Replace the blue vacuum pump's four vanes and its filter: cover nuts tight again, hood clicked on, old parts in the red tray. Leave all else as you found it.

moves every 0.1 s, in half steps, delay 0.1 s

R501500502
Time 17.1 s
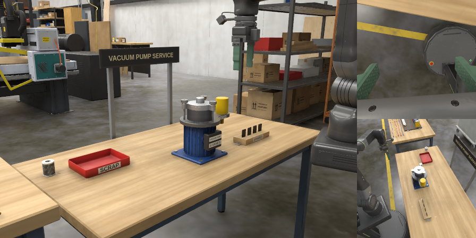C514 R558527520500600500552500586110e646445538

B501503500
B504511500
B507521500
B511532500
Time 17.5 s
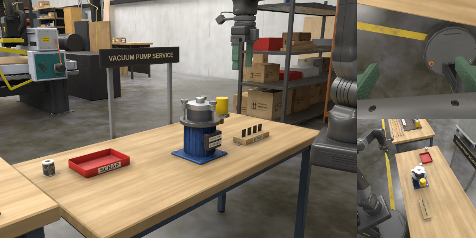C514 R556527518500600500552500586110e644445537

B514542500
B517550499
R499500498 B518555499
B520559500
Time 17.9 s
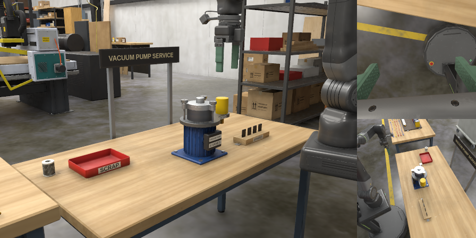C514 R540527505500600500552500585110e631445525

B521562500
B521564500
B521562499
B520559500
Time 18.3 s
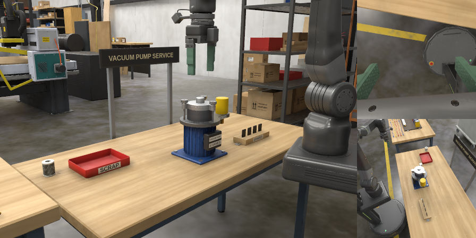C514 R519527486500600500552500585110e609445507

B518554500
B516547500
B513539499
B510530500
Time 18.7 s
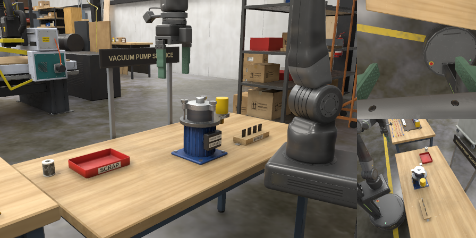C514 R500527471500600500552500585110e590445491

B506520500
B503509500
hold
hold
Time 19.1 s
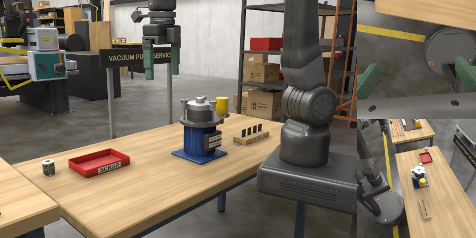C514 R494527466500600500552500585110e583445484

hold
hold
hold
hold
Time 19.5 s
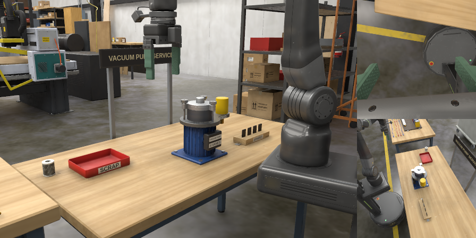C514 R495527467500600500552500585110e583445484

hold
R509494518500510500500
R518490541500522500460
R529494570500538500460
R538504589500552500460
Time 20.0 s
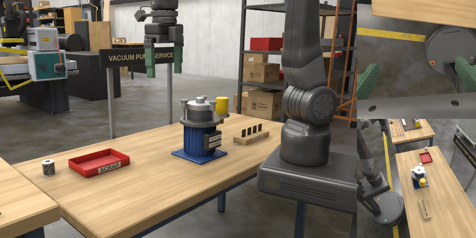C514 R496526471500600500559500581110e585444486

R542512598500564500500
R542518601500572500500
R542520601501578502460
R542522601503582500476
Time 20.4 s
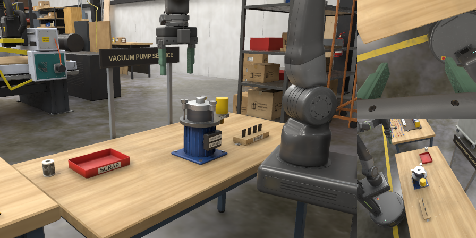C514 R505529491500600499589500546070e593443491

R542524601502586499500
R541526599502588499500
R540526598502588499500
R541526596502590499500
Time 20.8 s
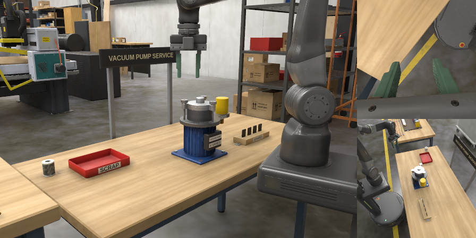C514 R514534512500600499599500484046e598442493

R540526595503590500500
R538528596503590500500
R538530596500590500500
R540532598500588500500
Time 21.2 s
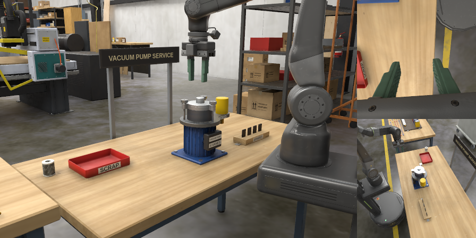C514 R522540533500600500567500426046e597442495

R540532598502586499500
R540534598502584499500
R540534598502580499500
R540536598502574499500
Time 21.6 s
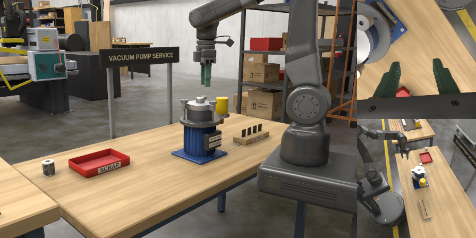C514 R531547554500600499508499400046e591443500

R537540594502566499500
R534542587503556500500
R525538564503540500500
R516530538502526499500
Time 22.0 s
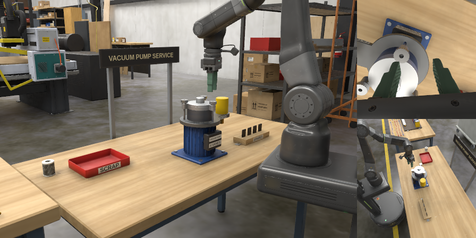C514 R540555574499600499459499409046e584446511

R505516516502512499500
hold
hold
hold
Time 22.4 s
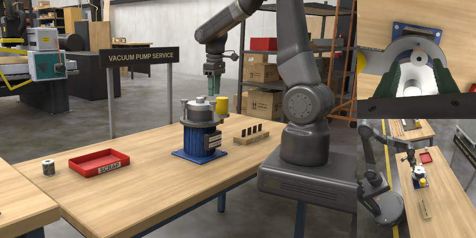C514 R541560579500600500448500414046e582447515

R502500499
hold
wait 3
R499512496
R498524494
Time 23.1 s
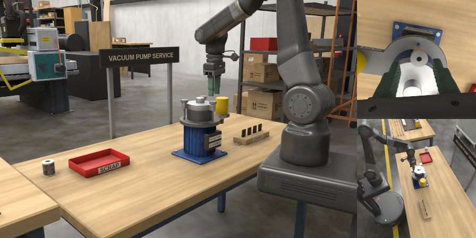C514 R542560579500600500449500414046e582447515

R498532494
R499532496
R500530497
R500526497
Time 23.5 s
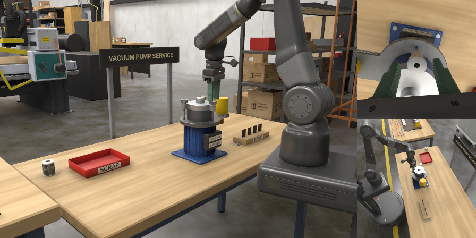C514 R541566578500600500449500414046e579448518

R500516497
hold
hold
R502498499500498500473
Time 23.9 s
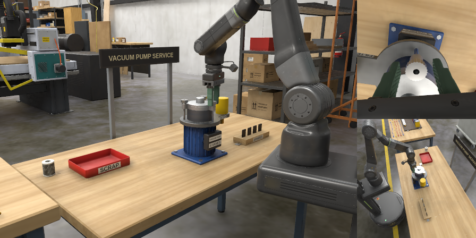C514 R541570578500600500449500414046e577449519

hold
hold
hold
hold
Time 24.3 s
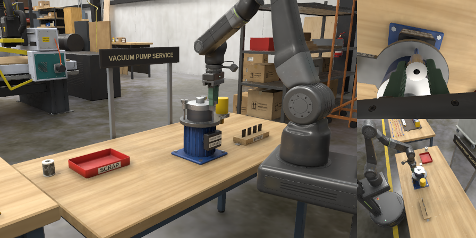C514 R541570578500600500449500414028e577449520

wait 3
R500500500500456500500
R500500500500410500500
R502500499500390500500
R500500497500388500500
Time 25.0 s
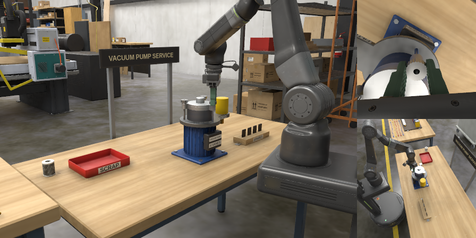C514 R541570578500600500490500401027e577449520

R500500497500390500500
R500500497500390500500
R500500497500388500500
R500500497500388500500
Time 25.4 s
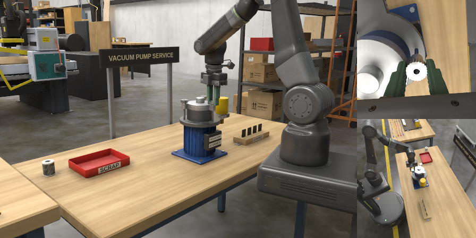C514 R541570578500600500567500426027e577449520

R502500496500388500500
R502498496500390500500
R502498496498390501500
R502498496498388501500
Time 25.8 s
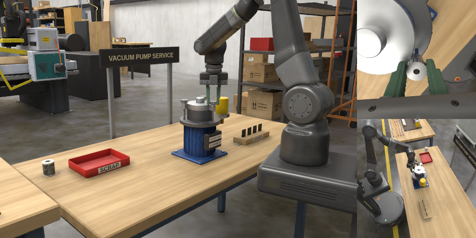C514 R541570578500600500600500499027e577449519

R502498496500388500500
R502498496500390500500
R502498496500390500500
R504498495500388500500
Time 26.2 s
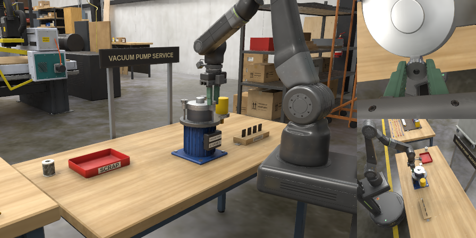C514 R541570578500600500568500573027e577449520

R505498496500388500500
R505498496500390500500
R505498496500390500500
R503498498500388500500
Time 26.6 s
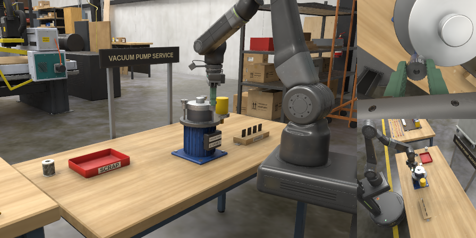C514 R540570578500600500492500600027e577449519

R503498498499388498500
R503498498499390498500
R503498498500390500500
R504498499500388500500
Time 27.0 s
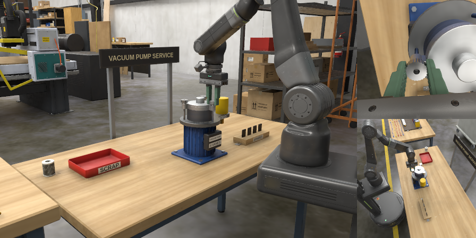C514 R541570578500600500421500561027e577449519

R504498499499388498500
R504498499499390498500
R502498499500390500500
R502498499500396500510
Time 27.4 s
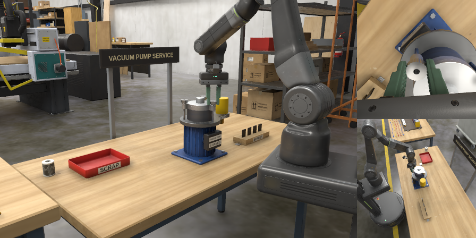C514 R541570578500600500401500483027e577449519

R502498499500434500500
R502498499500476500500
hold
hold
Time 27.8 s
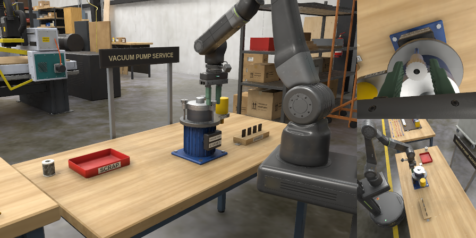C514 R541569578500600500416500446037e577449519

R502500499
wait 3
R502498499500546500500
R502498499500592500500
R500498497500610500500
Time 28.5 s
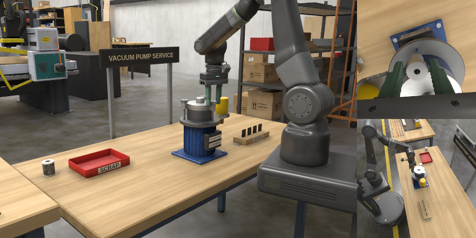C514 R541570578500600500409500458037e577449519

R499500498500612500500
R500500500500612500500
R502500499500612500500
R502498499500612500500
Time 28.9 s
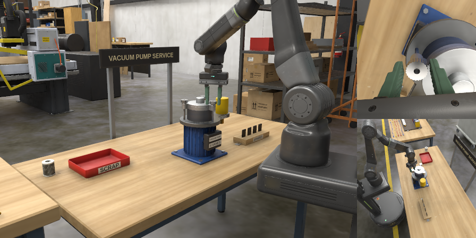C514 R541570578500600500408500538037e577449519

R500498497500612500500
R500498497500612500500
R502500499499612498500
R502500499500612500500
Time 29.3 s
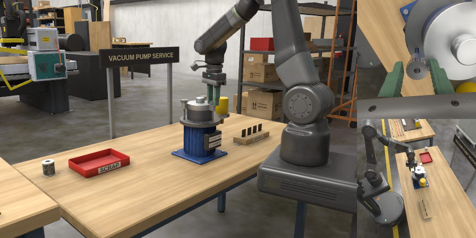C514 R541569578500600500467500594037e577449519

R502500499500610500500
R500498497500610500500
R500498500500612500500
R502498499500612500500
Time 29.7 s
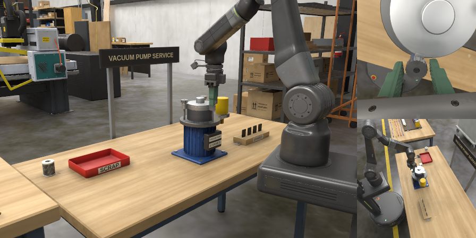C514 R541570578500600500547500588037e577449519

R502498499500612500500
R500500497500612500500
R500500497500612500500
R502500499500612500500
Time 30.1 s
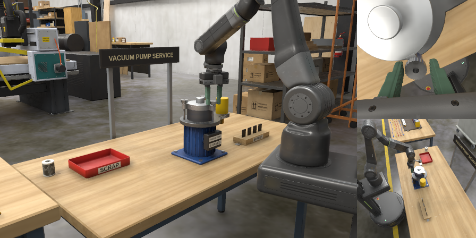C514 R541569578500600500597500524037e577449519

R500498500500612500500
R500498500500610500500
R500498497500610500500
R502500499500612500500
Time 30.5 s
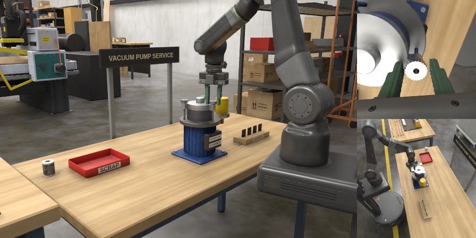C514 R541569578500600500583500444037e577449519

R502500499500612500500
R502498499502612499500
R500498497502604499482
R500500497501564502500
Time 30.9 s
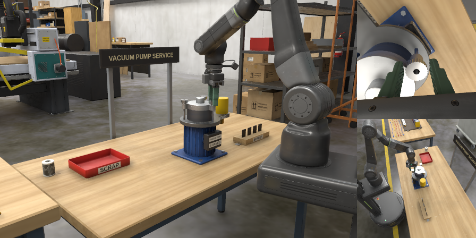C514 R541569578500600500514500401037e577449519

R502500499501512502500
R502498499500454500500
R502498499500410500500
R500498497500392500500
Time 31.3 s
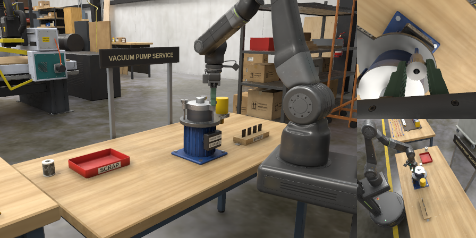C514 R541570578500600500500500400027e577449519

R500498497500390500500
R500498497500388500500
R502498496500388500500
R502498496500388500500
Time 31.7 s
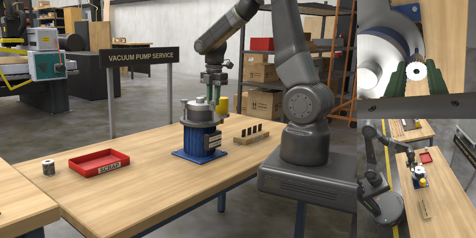C514 R541570578500600500573500432027e577449519

R502498496500388500500
R502498496500390500500
R502498496500390500500
R502498496500388500500
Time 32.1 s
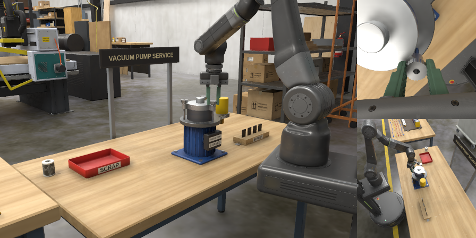C514 R541569578500600500600500508027e577449519

R502498496500388500500
R503498498500388500500
R503498498500388500500
R503498498500388500500
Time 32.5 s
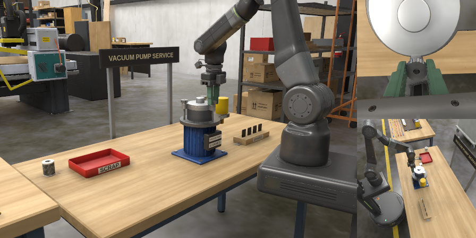C514 R541569578500600500561500580027e577449519

R503498498500390500500
R503498498500390500500
R503498498500388500500
R503498498500388500500
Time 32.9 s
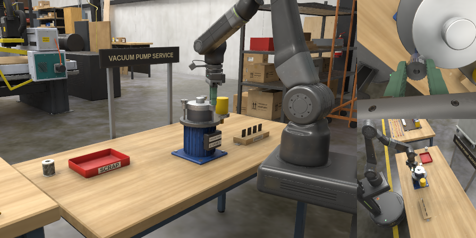C514 R541569578500600500482500598027e577449519

R503498498500388500500
R503498498500388500500
R503498498500388500500
R503498498500390500500
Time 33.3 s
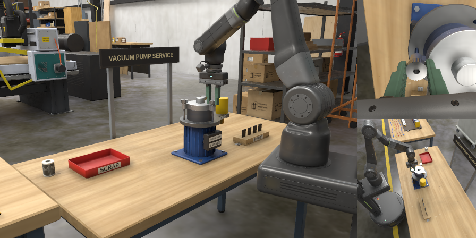C514 R541569578500600500415500553027e577449519

R503498498500390500500
R503498498500388500500
R502498499500396500510
R502498499500434500500
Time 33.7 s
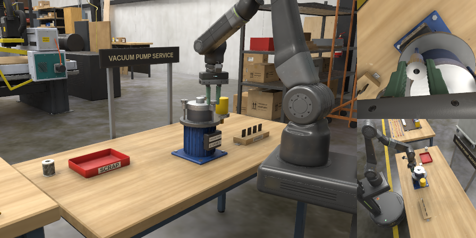C514 R541569578500600500404500473027e577449519

R502498499500476500500
hold
hold
hold
